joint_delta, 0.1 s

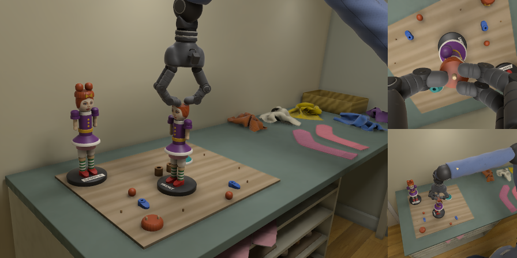R joints 133 11 -116 95 -69 40 126, 740 54 261, 1 1 -100, 70 72 1, 11, tips 0 -17 154, 15 17 156, -15 17 156. Torso joints 513. Camera 290 885 488, 42 -86 -30, -89 -46 6

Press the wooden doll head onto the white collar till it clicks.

R506499500497496508496522t500487505i500512505m500511505
